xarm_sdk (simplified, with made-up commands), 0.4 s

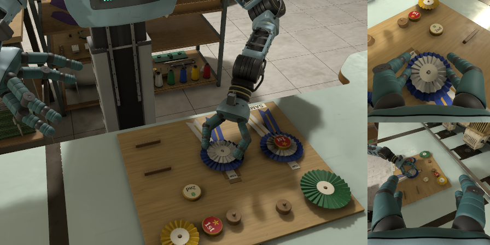R 521 -211 1150, 30 80 -52, 91 -40 -8, 112, tips 19 -66 131, 19 66 131, -19 66 131, -19 -66 131. L 486 129 868, 55 -55 -63, -71 -71 -1, 68, tips 19 42 131, 19 -42 131, -19 -45 131, -19 45 131. Base. Camera 1043 -186 1510, -70 27 -66, 35 94 0
right.set_servo_cartesian([521.1, -210.9, 1150.0, -170.9, -58.4, 58.8])
right.set_gripper_position(850)
right.move_thumb(18.6, -65.9, 131.2)
right.move_index(18.6, 65.7, 131.2)
right.move_middle(-18.6, 65.7, 131.2)
right.move_ring(-18.6, -65.7, 131.2)
left.set_servo_cartesian([485.8, 129.4, 868.4, -179.4, -51.2, -45.4])
left.set_gripper_position(515)
left.move_thumb(18.6, 42.0, 131.2)
left.move_index(18.6, -41.9, 131.2)
left.move_middle(-18.6, -44.8, 131.0)
left.move_ring(-18.6, 44.7, 131.0)
base.move(0.0, 0.0, 0.0)

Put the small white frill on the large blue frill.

right.set_servo_cartesian([521.3, -210.9, 1150.0, -171.1, -58.4, 59.0])
left.set_servo_cartesian([485.8, 129.5, 866.4, -179.4, -51.1, -45.4])
left.set_gripper_position(519)
left.move_thumb(18.6, 42.2, 131.2)
left.move_index(18.6, -42.5, 131.2)
left.move_middle(-18.6, -13.3, 126.0)
left.move_ring(-18.6, 13.1, 126.0)
base.move(-0.2, 0.0, 0.0)
